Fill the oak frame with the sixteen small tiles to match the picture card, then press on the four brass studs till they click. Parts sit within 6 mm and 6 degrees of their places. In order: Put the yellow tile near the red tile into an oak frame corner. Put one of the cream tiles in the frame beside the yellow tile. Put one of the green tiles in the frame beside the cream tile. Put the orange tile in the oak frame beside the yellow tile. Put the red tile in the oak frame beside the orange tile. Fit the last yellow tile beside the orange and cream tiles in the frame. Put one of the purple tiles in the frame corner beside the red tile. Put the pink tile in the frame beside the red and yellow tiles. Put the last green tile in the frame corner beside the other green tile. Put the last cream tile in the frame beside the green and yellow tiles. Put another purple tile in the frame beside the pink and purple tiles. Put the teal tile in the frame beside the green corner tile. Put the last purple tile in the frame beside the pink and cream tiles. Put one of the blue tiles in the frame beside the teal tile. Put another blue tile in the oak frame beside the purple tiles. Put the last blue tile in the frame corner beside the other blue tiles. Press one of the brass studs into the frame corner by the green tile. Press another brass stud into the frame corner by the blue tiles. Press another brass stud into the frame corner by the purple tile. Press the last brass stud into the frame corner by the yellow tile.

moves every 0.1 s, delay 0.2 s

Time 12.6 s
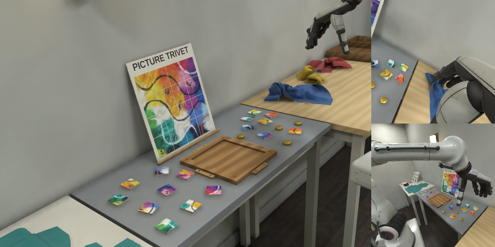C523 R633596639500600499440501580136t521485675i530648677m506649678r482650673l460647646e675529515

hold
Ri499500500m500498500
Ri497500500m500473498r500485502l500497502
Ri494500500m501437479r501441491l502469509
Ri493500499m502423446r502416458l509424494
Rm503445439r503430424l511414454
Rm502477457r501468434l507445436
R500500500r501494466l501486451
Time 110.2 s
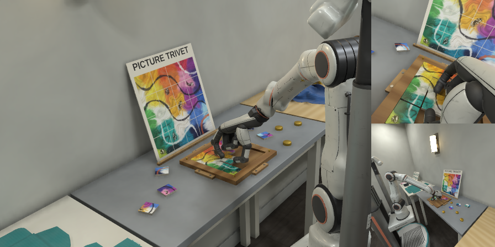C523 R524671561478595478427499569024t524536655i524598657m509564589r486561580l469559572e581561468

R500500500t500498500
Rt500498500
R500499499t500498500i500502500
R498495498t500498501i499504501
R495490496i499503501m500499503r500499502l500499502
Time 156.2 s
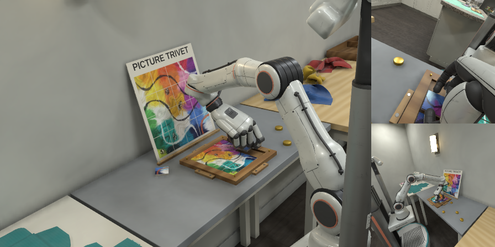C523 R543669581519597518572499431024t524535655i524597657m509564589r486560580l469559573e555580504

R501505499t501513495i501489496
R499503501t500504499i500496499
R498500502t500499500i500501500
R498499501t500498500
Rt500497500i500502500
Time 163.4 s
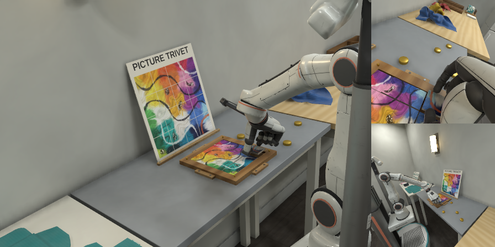C523 R550669573481597518569500573024t524535655i524598656m509564589r486561579l469560572e586561453

hold
R500502500500501499500
R500504501500502500500
R500504501
R501503500t501512496i501488496
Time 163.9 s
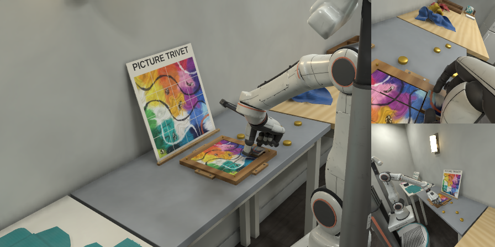C523 R550670574482597519570499571024t524535655i524598656m509564589r486561579l469560572e585561454

R501502499t500504499i500496499
R500501500t500499500i500501500
R500500500t500498500
R500500500i500502500
Rt500498500i500502500m500499504r500499502l500499502
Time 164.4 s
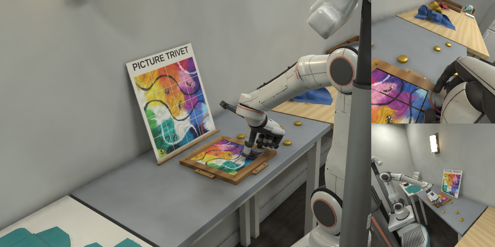C523 R550671574482597519570499571025t524535655i524598656m509564589r486561579l469560572e585561455

Rm500499508r500495505l501497507
Rm500499508r500497508l500498504
Ri499500500m500500509r500499505l501498507
Rm500499508r500500503l501499506
R500500499m500499507r500500503
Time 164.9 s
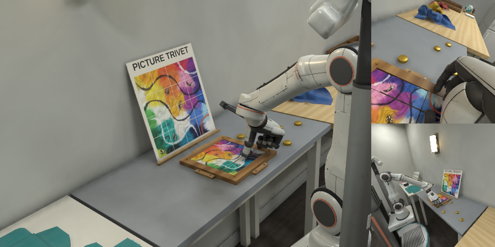C523 R550671574482597519570499571027t524533655i524600656m509563598r486557587l469557578e585561455

hold
Rr500500503l501500502
Rr500500503
Rr500500503
R501497501t500503500i500499500r500500503
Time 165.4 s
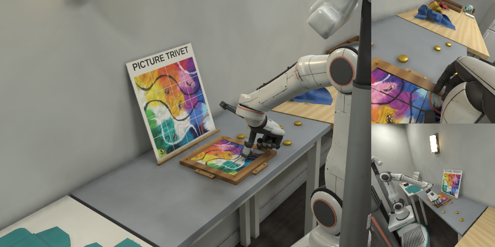C523 R550671573482597519570499571027t524533655i523600656m509562605r486557591l470556584e585561455

R502493502t500506499i500496499m500500499r500500501l500500499
R507489507500502500500t500504500i500498500m500500501r500500501l500499500
R514487515500504500500t500503499i500498499m499500500
R522487525500506500500t501507498i501493498m500500497r500500497l500500498
R529488532500507500500t500499500i500499500m499500500r499500500l500501500
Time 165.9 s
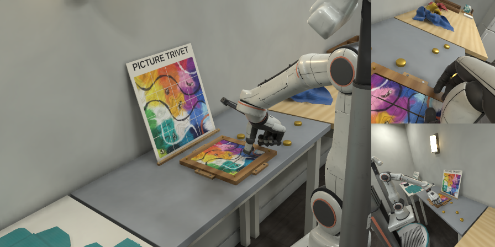C523 R554666578482597519573500568020t524538654i524597656m509562605r486557594l470555585e584561455

R534490537500509500500t501504499i501494499m500500498r500500498l500501498
R535493537501509499500t500497501i500502501m500500502r500500502l501500502
R535495538501509499500m500500502
R534496538501510499500i499503501
R534497538501510499500
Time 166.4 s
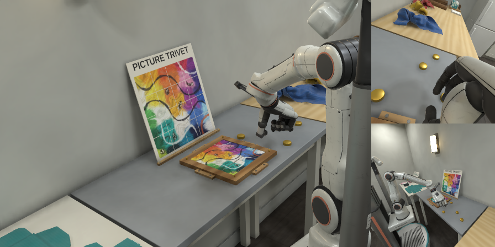C523 R571662596485597521582501558018t524539654i525594656m509562605r486557593l470556585e580562468

R535499538501510499500
R535501538501510499500
R534502538502510499500
R534504538502509499500
R535506538501509499500
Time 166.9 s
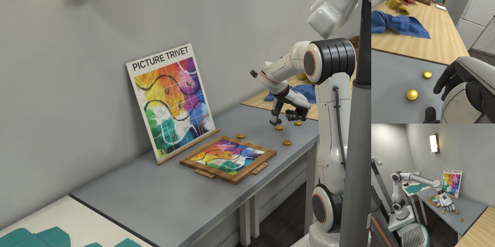C523 R590662617489597523591501542019t524538654i524595656m509562606r486557594l470556585e580566487

R531509534501509499500
R524511528502507499500
R517511519502505499500
R510510510
R503506503501501499500
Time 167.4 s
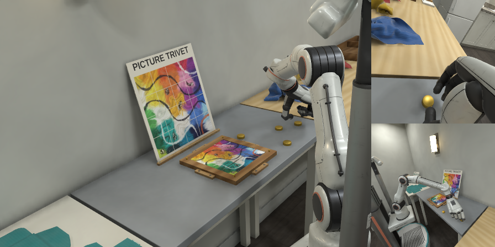C523 R606668634492597524596500529019t524538654i524595656m509562606r486557594l470556585e582575505

R500502500
hold
hold
hold
hold
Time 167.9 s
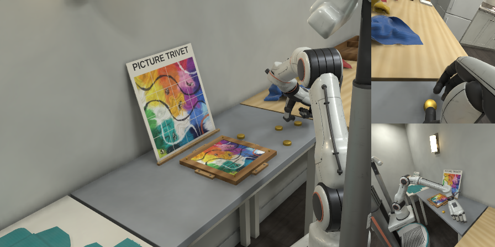C523 R606670634493597525596499528019t524538654i524595656m509562606r486557594l470556585e582576507

hold
R500498498
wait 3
R499502499
R499506499
R500509499
R500509499t500504500i500498500
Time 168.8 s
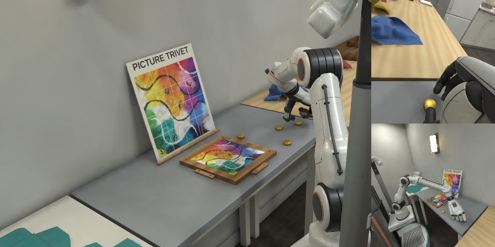C523 R606670634493597525596500528019t524538654i524595656m509562606r486557594l470556585e582576507

R500506499t500507500i501492500
R500503499t500506500i501490500
Rt500503500i500495500
Rt500496500i500499500
Rt500502498i501495497m500500498r500500498l500500498
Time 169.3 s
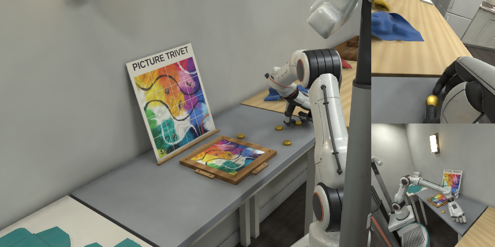C523 R606674634493597525596499528011t524543655i525590657m509561605r486557594l470556585e582577508

Rt501507496i502490495m500499495r500500496l500500496
Rt501506498i501493497r500500496
Rt501508498i501491497m500500495r500500496l501501496
Rt501509497m500500496r500500496l501501496
R500498498t501510497i502490496m500500496r500500496
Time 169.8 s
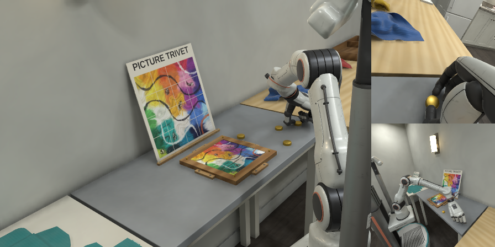C523 R606674634493597525596499528011t525542654i525588656m509561600r486557589l470556581e582577508

R499495497t501511496i502489495m500501496r500501497l500501497
R496491495
R491487487t500512495i502488495m500501497r499501498l500501498
R485485478t500513495i502487495m500501497r499501497l500501498
R478484470
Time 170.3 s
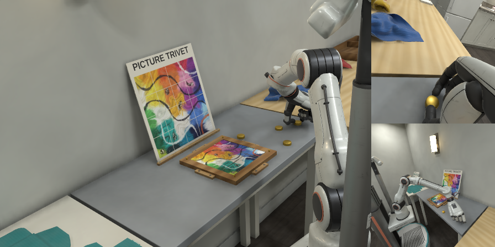C523 R605672633493597525596499528012t525542655i525588657m509562595r486558585l470558577e581575505

R471486463t501514494i503486493m500501498r500502498l500501498
R469488460
R469490459t501515494i503485492m500501498r500502498
R469493459
R468494458
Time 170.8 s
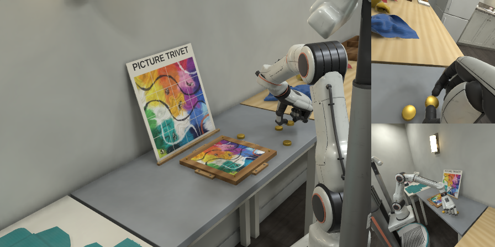C523 R591665615494596526596499528012t525542655i525588657m509563591r486560582l469559574e578566487

R468494458t501516494m500500499r499501498l500500499
R469495459
R469497459
R468497458
R468497459
